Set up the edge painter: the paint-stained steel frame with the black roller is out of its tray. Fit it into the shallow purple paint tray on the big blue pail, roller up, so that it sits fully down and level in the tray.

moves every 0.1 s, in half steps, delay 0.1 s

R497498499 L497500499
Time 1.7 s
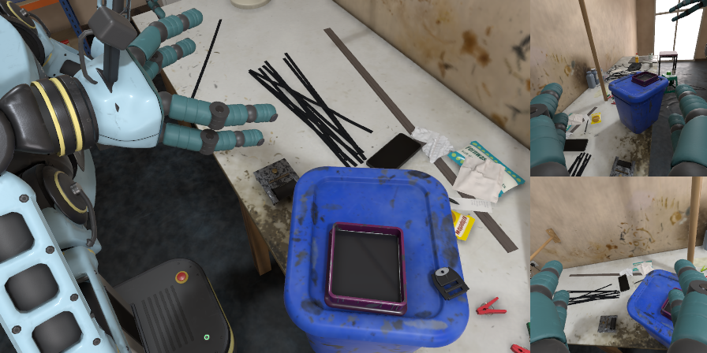C553 R480566325574529561554529421112t519434631i519566631m481566631r481434631e453614254 L449595433572507431431512429112t519566631i519434631m481434631r481566631e378657452

R499506503502496503500
R506516506507492508500
R513534513515482517500
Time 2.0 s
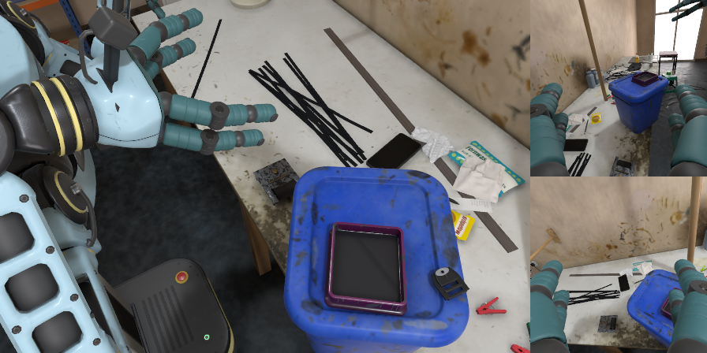C553 R480566325574529561554529421112t519434631i519566631m481566631r481434631e453614254 L449595433572507431430512429112t519566631i519434631m481434631r481566631e378657452

R521550520523472526500
R526568531531460537500
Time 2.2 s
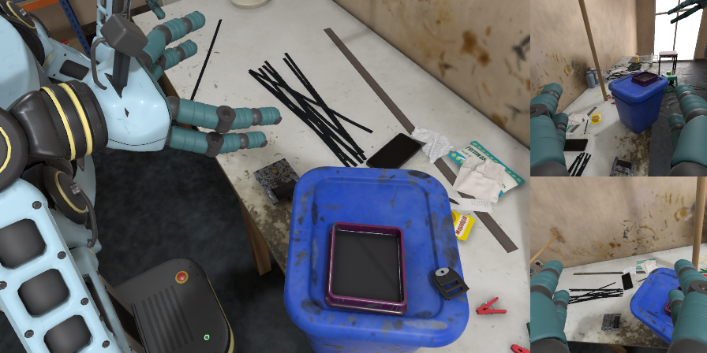C553 R481568326571530564555533424112t519434631i519566631m481566631r481434631e453617255 L449595433572507431430512429112t519566631i519434631m481434631r481566631e378657452

R524580544537452546500
R515588561541446550500
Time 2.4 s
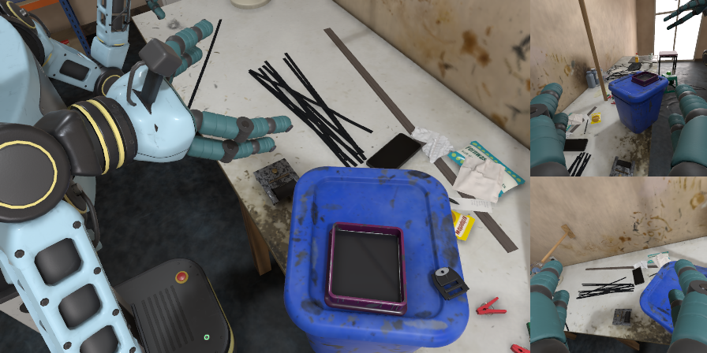C553 R483572328562531573559543432112t519434631i519566631m481566631r481434631e452625257 L449595433572507431430512429112t519566631i519434631m481434631r481566631e378657452

R502590581542446552500
R488594600539448554500
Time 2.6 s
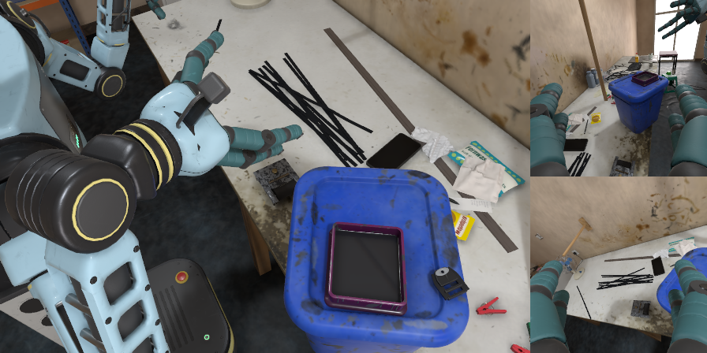C553 R485579332547530583561558446112t519434631i519566631m481566631r481434631e451634261 L449595433572507431430512429112t519566631i519434631m481434631r481566631e378657452

R476598617534454557500
R471606627522466557500
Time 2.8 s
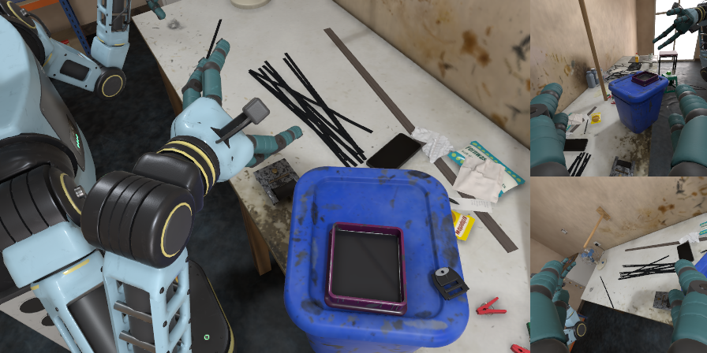C553 R484586340530525592558571461112t519434631i519566631m481566631r481434631e448642266 L449595433572507431430512429112t519566631i519434631m481434631r481566631e378657452

R471614627510476555500
R471620627497486553500
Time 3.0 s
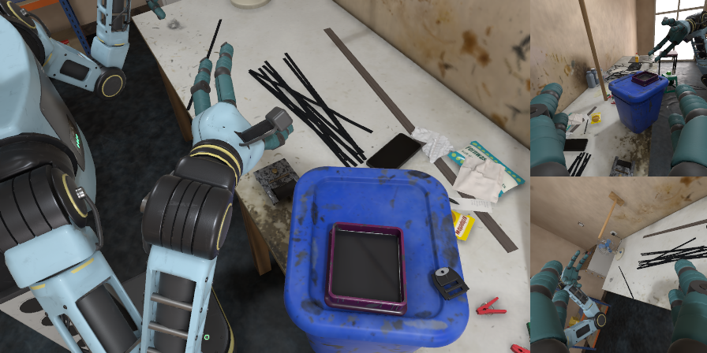C553 R482594350516521596550582474112t519434631i519566631m481566631r481434631e445648269 L449595433572507431430512429112t519566631i519434631m481434631r481566631e378657452

R469624623487492552500
R463624622480498552500
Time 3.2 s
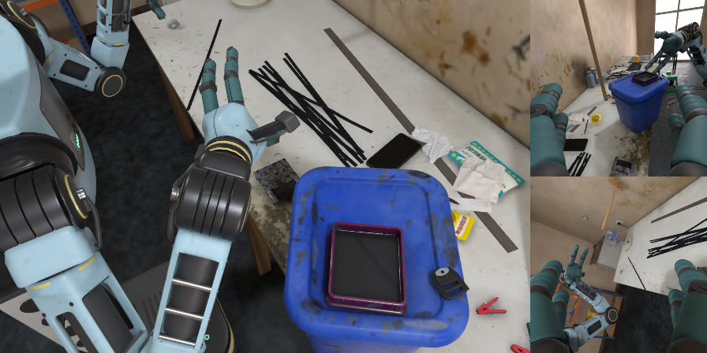C553 R480603360508522597539589477112t519434631i519566631m481566631r481434631e442650270 L449595433572507431431512429112t519566631i519434631m481434631r481566631e378657452

R459622622477500551500
R461620626474504550500
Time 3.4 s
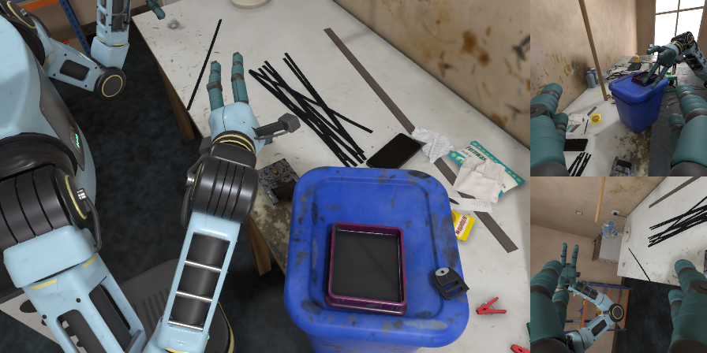C553 R478613369502526596527593474112t519434631i519566631m481566631r481434631e443649270 L449595433572507431431512429112t519566631i519434631m481434631r481566631e378657452

R469618628473510549500e562506561
R486620625468524545500e554528591
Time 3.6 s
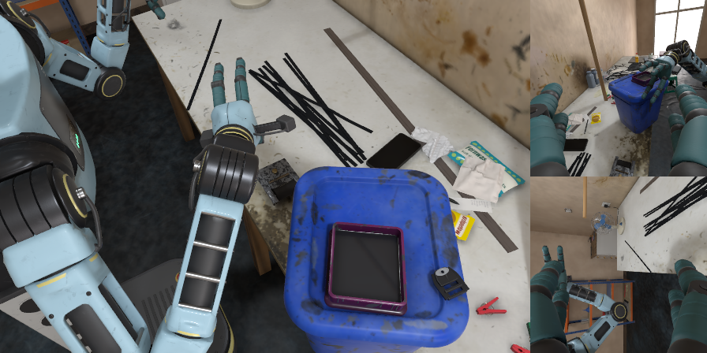C553 R475622379498532595514594468112t519434631i519566631m481566631r481434631e447647271 L449595433572507431431512429112t519566631i519434631m481434631r481566631e378657452

R507620621465540539500
R530618608461556533500
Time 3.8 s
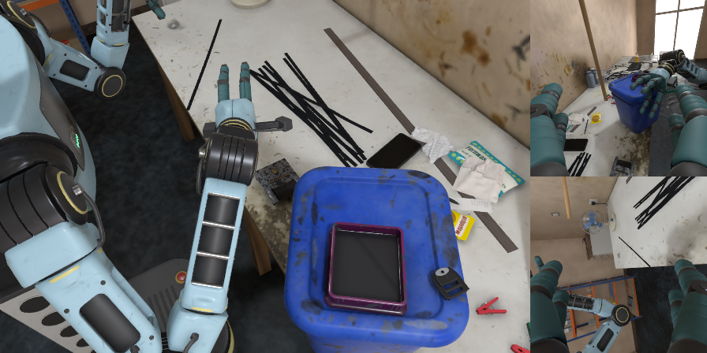C553 R474632389497539592500592461112t519434631i519566631m481566631r481434631e452649277 L449595433572507431431512429112t519566631i519434631m481434631r481566631e378657452

R547612591457568526500
R556606571456576519500 L497498499
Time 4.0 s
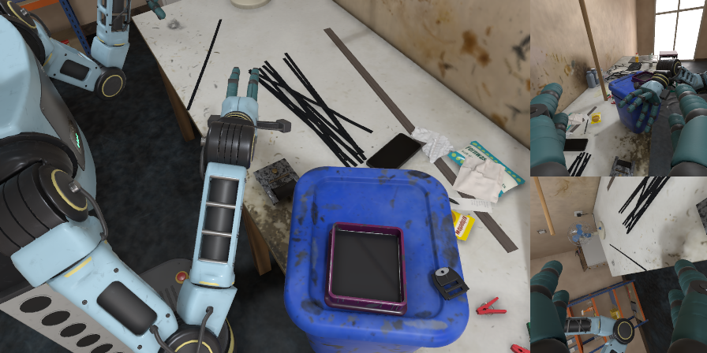C553 R475641398503548588485587453112t519434631i519566631m481566631r481434631e455652286 L449595433572507431431512429112t519566631i519434631m481434631r481566631e378657452

R560602553454580516500
R555600537453580514500e512510614
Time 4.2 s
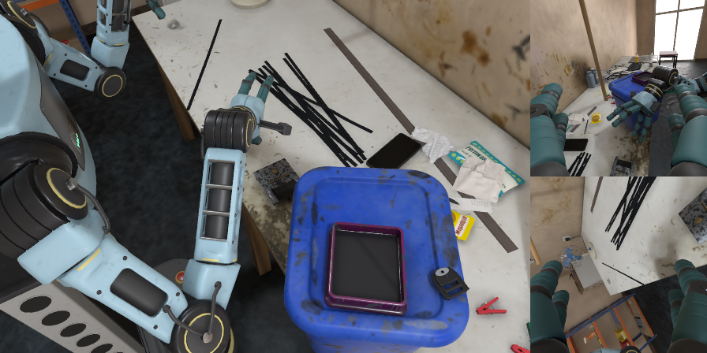C553 R480650405515558580471580447112t519434631i519566631m481566631r481434631e456655296 L449595433572507431431512429112t519566631i519434631m481434631r481566631e378657452

R553600522453580514500e529488599
R546610510452578517500e543470588
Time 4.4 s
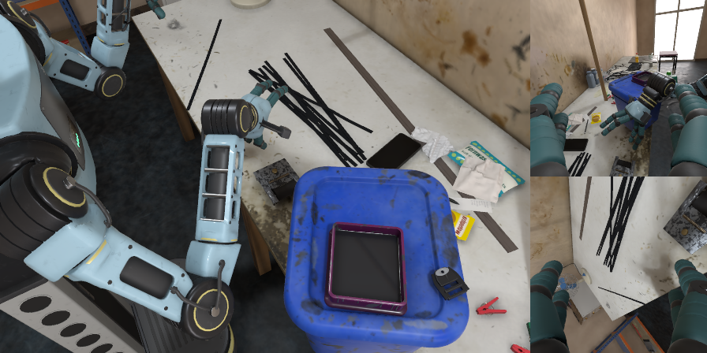C553 R484659408527568568456571446112t519434631i519566631m481566631r481434631e456657305 L449595433572507431431512429112t519566631i519434631m481434631r481566631e378657452

R540624501449574524500e549456582
R525640495445562533500e549448578
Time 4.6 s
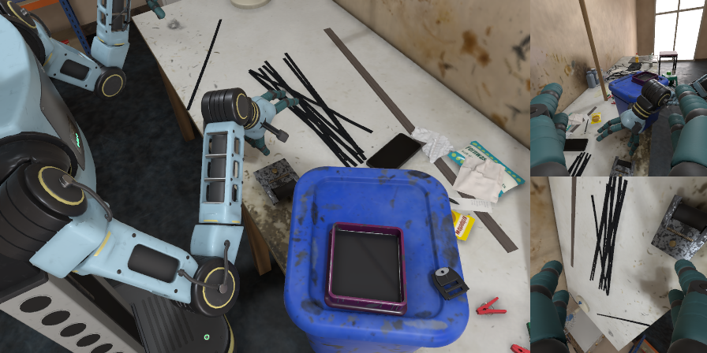C553 R488667410536577552442562447112t519434631i519566631m481566631r481434631e459655312 L449595433572507431431512429112t519566631i519434631m481434631r481566631e378657452

R507652489445546544500e546444577
R492648484449530551500e537448569
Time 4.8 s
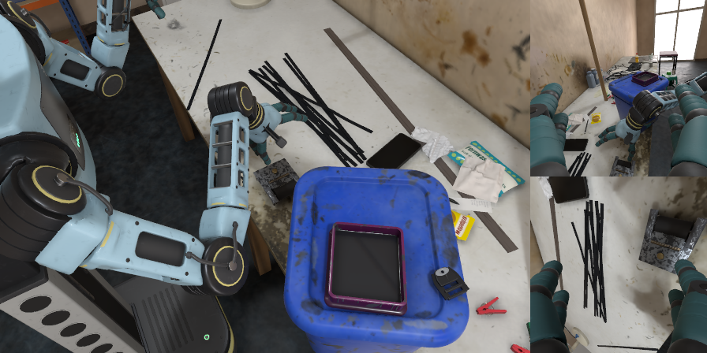C553 R491678410537586534428550451112t519434631i519566631m481566631r481434631e463652318 L449595433572507431431512429112t519566631i519434631m481434631r481566631e378657452

R482634478457518556500e519464563
R479604477466508553500
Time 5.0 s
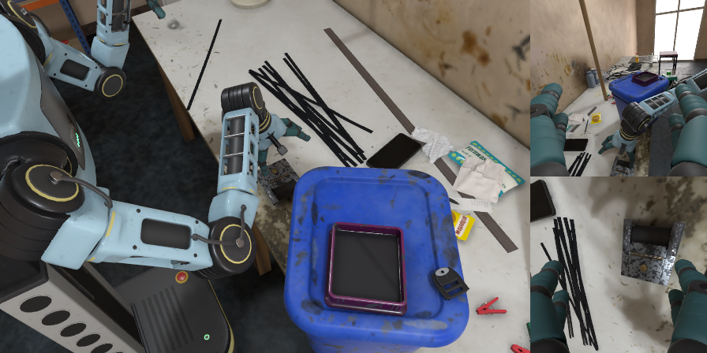C553 R490691409527595518418533453112t519434631i519566631m481566631r481434631e466648323 L449595433572507431431512429112t519566631i519434631m481434631r481566631e378657452

R480576482476504545500
R483546487485502530500
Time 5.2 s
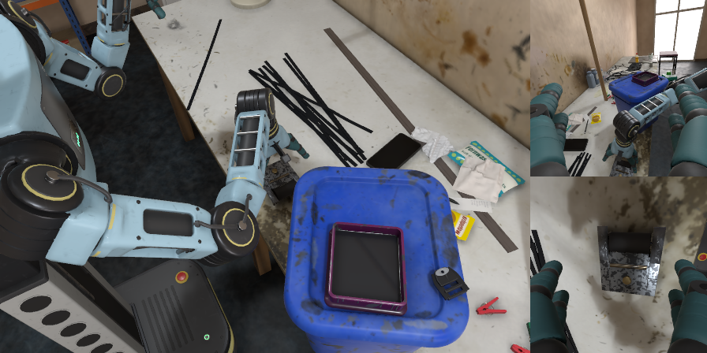C553 R488701407513599507413515453112t519434631i519566631m481566631r481434631e466646328 L449595433572507431431512429112t519566631i519434631m481434631r481566631e378657452

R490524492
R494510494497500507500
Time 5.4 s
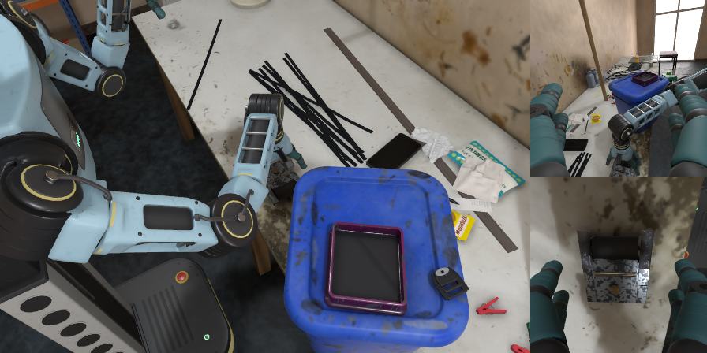C553 R487705406503600501412503454112t519434631i519566631m481566631r481434631e466645331 L449595433572507431431512429112t519566631i519434631m481434631r481566631e378657452

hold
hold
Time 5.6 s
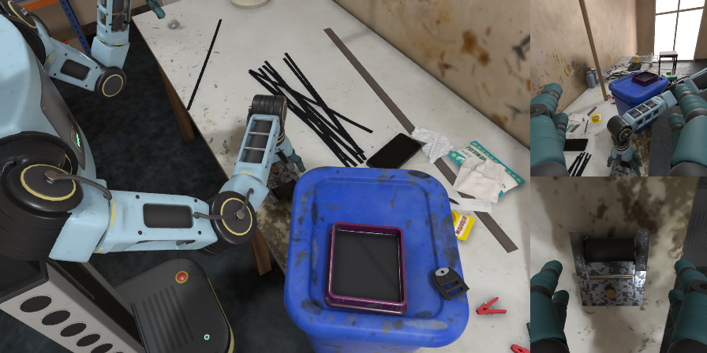C553 R486707405500600500411500454112t519434631i519566631m481566631r481434631e466645331 L449595433572507431431512429112t519566631i519434631m481434631r481566631e378657452

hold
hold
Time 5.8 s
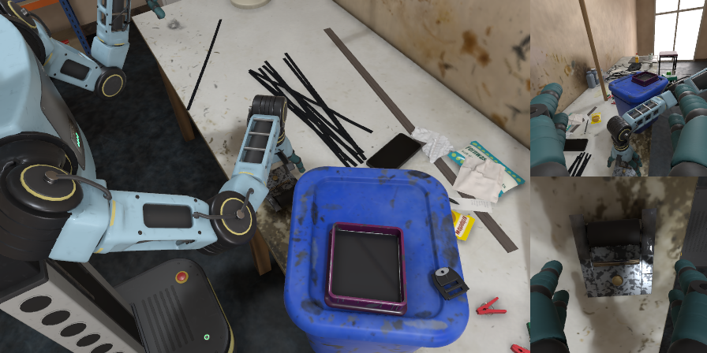C553 R486707405500600500411500454112t519434631i519566631m481566631r481434631e466645332 L449595433572507431430512429112t519566631i519434631m481434631r481566631e378657452

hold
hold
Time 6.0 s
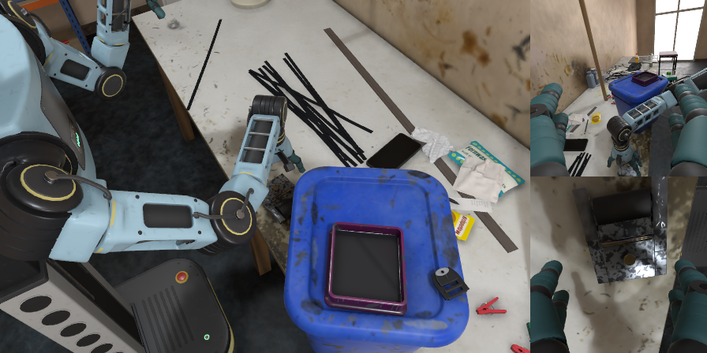C553 R486707405500600500411500454112t519434631i519566631m481566631r481434631e466645332 L449595433572507431430512429112t519566631i519434631m481434631r481566631e378657452

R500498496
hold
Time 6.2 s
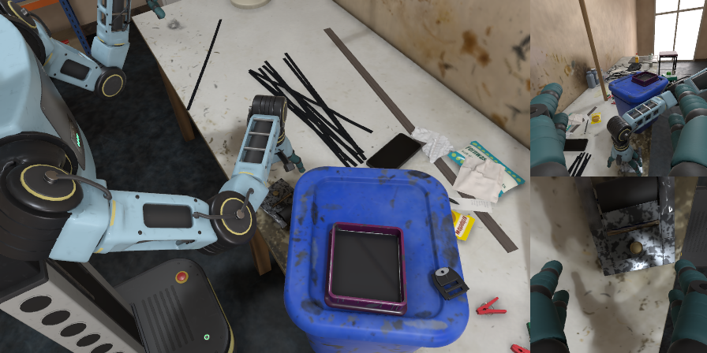C553 R486707405500600500411500454112t519434631i519566631m481566631r481434631e466645332 L449595433572507431430512429112t519566631i519434631m481434631r481566631e378657452

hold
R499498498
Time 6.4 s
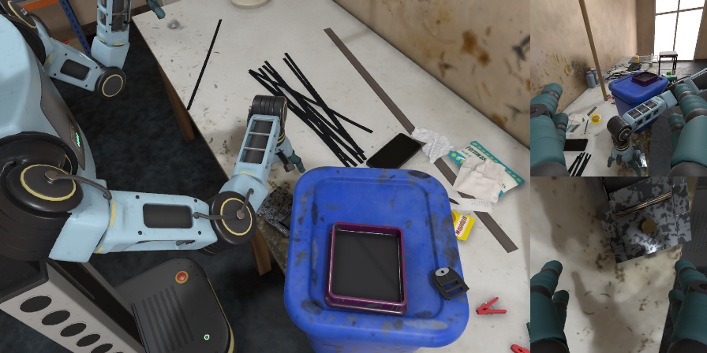C553 R486707405500600500411500454112t519434631i519566631m481566631r481434631e466645331 L449595433572507431430512429112t519566631i519434631m481434631r481566631e378657452

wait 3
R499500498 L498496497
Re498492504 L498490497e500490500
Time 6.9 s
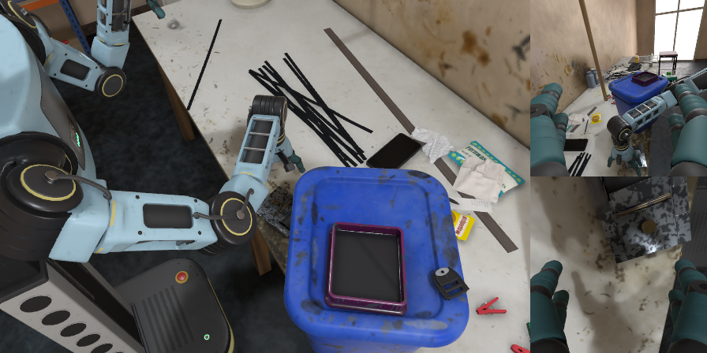C553 R486707405500600500411500454112t519434631i519566631m481566631r481434631e466645331 L449595433572507431430512429112t519566631i519434631m481434631r481566631e378657452

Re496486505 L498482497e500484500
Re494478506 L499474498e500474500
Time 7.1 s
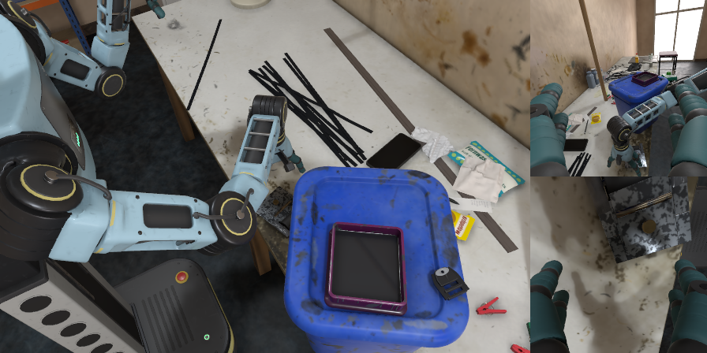C553 R486707405500600500411500454112t519434631i519566631m481566631r481434631e466645331 L449594433572507431430512429112t519566631i519434631m481434631r481566631e378657452

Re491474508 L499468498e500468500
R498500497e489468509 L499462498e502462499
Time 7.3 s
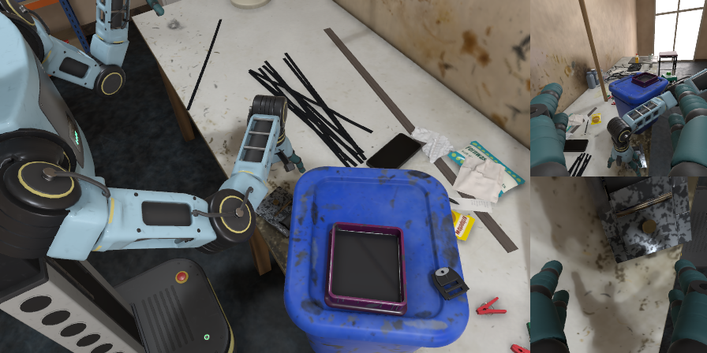C553 R486707405500600500411500453112t519434631i519566631m481566631r481434631e465644332 L449592433572507431430512429112t519566631i519434631m481434631r481566631e378655452

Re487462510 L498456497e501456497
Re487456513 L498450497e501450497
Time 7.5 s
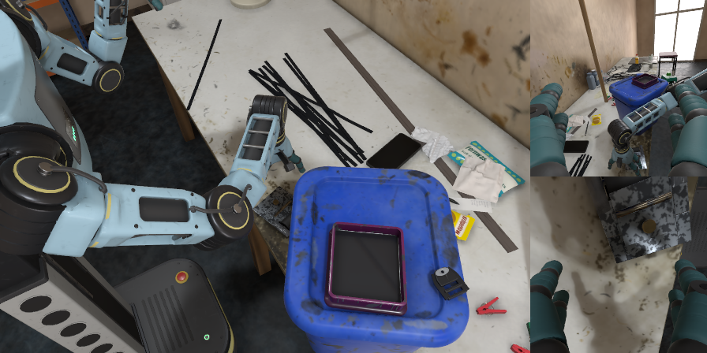C553 R486707405500600500412500453112t519434631i519566631m481566631r481434631e464641332 L449590433572507431430512429112t519566631i519434631m481434631r481566631e378652452

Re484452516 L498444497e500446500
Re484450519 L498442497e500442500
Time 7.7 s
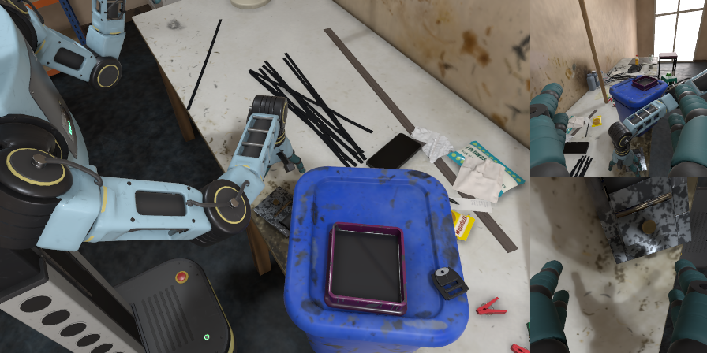C553 R486707405500600500411500454112t519434631i519566631m481566631r481434631e463638333 L449586433572507431430512429112t519566631i519434631m481434631r481566631e378649452

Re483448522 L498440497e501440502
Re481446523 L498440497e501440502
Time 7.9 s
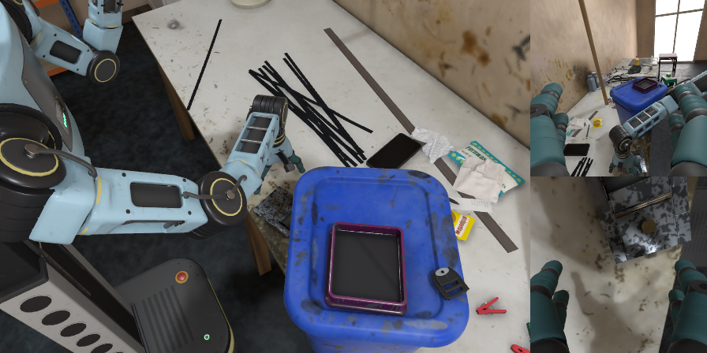C553 R486707405500600500411500454112t519434631i519566631m481566631r481434631e462634334 L449582433572507431430512429112t519566631i519434631m481434631r481566631e378644452

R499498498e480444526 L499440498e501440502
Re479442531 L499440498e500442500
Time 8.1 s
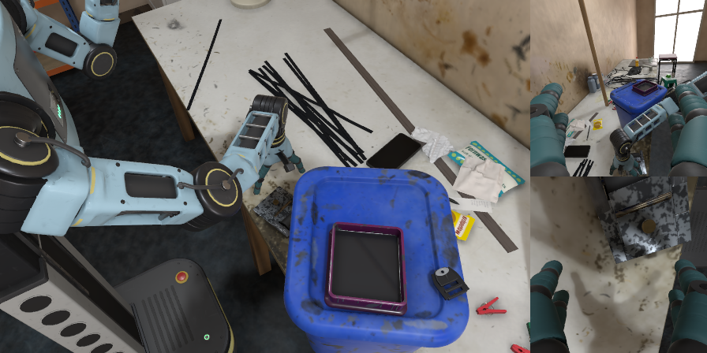C553 R486707405500600499412500453112t519434631i519566631m481566631r481434631e461630336 L449577433572507431430512429112t519566631i519434631m481434631r481566631e378640452

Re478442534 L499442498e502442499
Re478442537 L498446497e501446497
